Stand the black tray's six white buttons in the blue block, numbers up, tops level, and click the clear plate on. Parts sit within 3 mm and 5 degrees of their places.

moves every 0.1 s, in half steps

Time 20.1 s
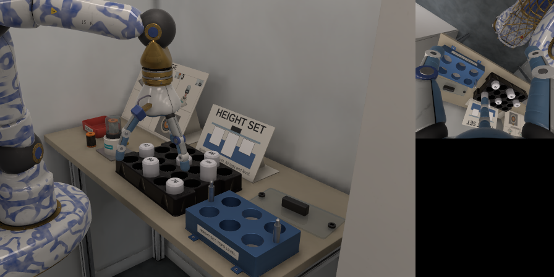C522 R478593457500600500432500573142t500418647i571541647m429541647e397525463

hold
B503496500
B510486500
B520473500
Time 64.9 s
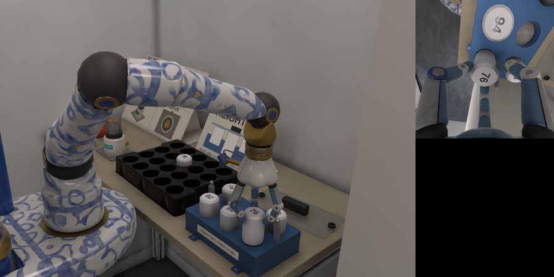C522 R531634462500600500590500543044t500470646i526515646m474515646e461548430

R500522500
R498526501
R500530500
R500526500
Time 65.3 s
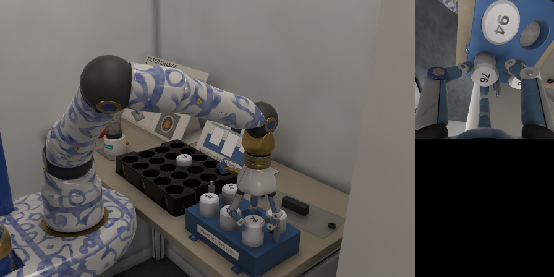C522 R531640462500600499590500543044t500470646i526515646m474515646e462549429

R500518500
hold
hold
Rt500508497i488494496m512494496
R500500500t500503499i496498499m504498499
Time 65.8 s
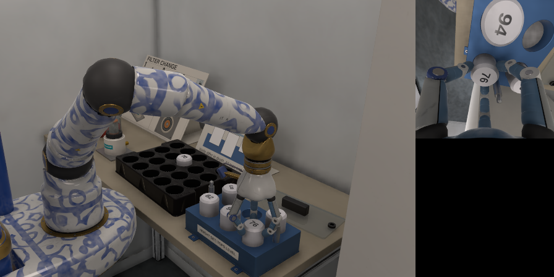C522 R531642462500600500590500543044t500470646i526515646m474515646e463550429

R500498500t500499500i501500500m499500500
R499492498t500499500i501500500m499500500
R499480498t500498500i501501500m499501500
R498466501t500498500i502501500m498501500
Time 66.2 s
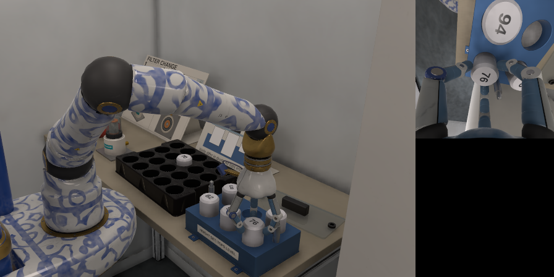C522 R531639461500600499591500542049t500468646i528516646m472516646e462550429

R497450503t500494500i505503500m495503500
R489438504t500489500i510506500m490506500
R466436513t500485500i513508500m486508500
R443438524
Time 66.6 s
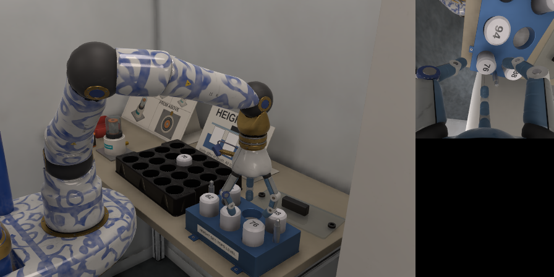C522 R526627464501600499591499543074t500454646i539523646m461522646e456544431

R423448535
R415458542499498503500
R413466552e433468521
R413470558501496504500t500499501e439478514
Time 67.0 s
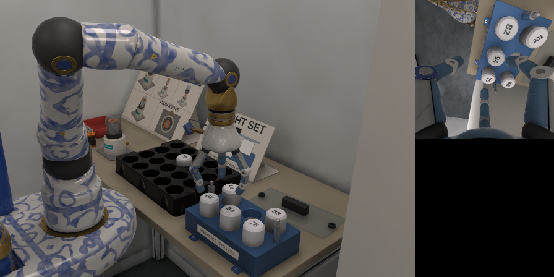C522 R509618473501600499590500544083t500451646i543525646m457525646e441535437

R415476564501494504500e448484509
R419480569501492502500e462490506
R424484575501492502500e476494505
R429486580501492504500e488494507
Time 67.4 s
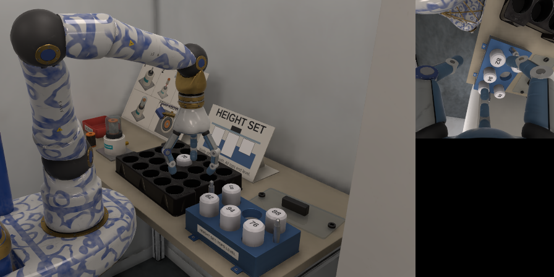C522 R493614488501600498588500548083t500450647i543525646m457525646e432532439

R434490586503492503500e500492517
R440494591503492503500e508488527
R448496596503490501500e513482542
R456500600503490501500e517478558
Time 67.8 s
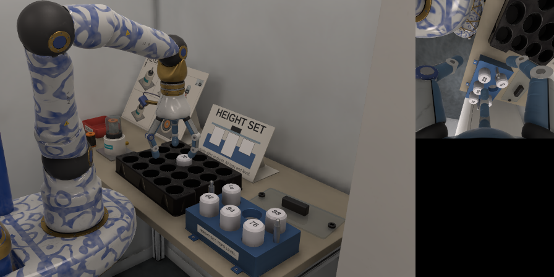C522 R481613507501600499584500554083t500450647i543525646m457525646e432529445

R466504602503490501500e517476575
R474508603503490503500e511476588
R482512607503490501500e501476606
R491516608503490501500e486480623
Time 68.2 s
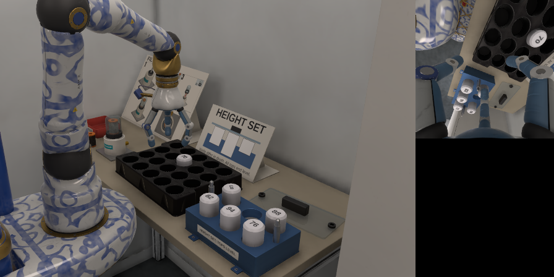C522 R476615529500600498580501559083t500450647i543525646m457525646e434524464

R501522606503492501500
R509528603504492500500
R517534603504492499500
R526540597504492499500
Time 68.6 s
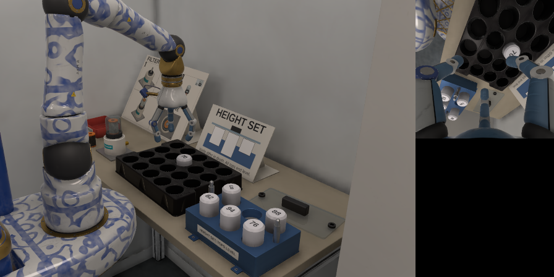C522 R479621550500600498577501564083t500450647i543525646m457525646e425524496

R532552591504492499500
R532562580504492499500
R529566560
R522566541502496499500
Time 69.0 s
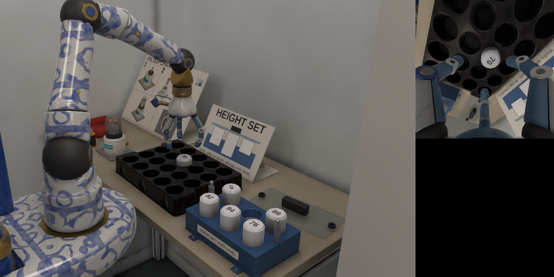C522 R485634565500600499574501567083t500450647i543525646m457525646e426534521

R512552521
R505536507504498499500
R502518499
hold
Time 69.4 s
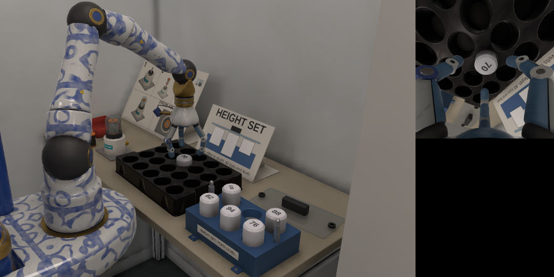C522 R486641567500600500573500568083t500450647i543525646m457525646e428537526

hold
hold
R500510500t500503500i498498501m503499501
R500524500t500508500i493495501m507496501
R500532500t500512500i490494500m511494500
